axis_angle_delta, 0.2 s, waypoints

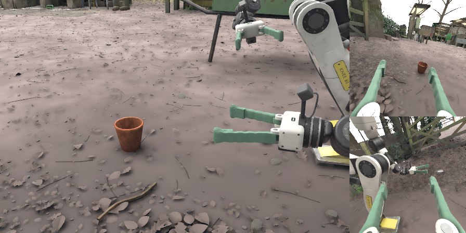R 342 38 378, -26 96 -7, 95 25 -18, 124. L 393 442 263, 99 -15 -7, -15 -99 -2, 124. Camera 347 1045 563, 25 -87 -43, -96 -27 -1

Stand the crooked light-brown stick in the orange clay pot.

right position: 0.1 0.0 -1.9
left position: 0.1 0.0 -1.9; rotation: 0.01 -0.70 0.71 0.1
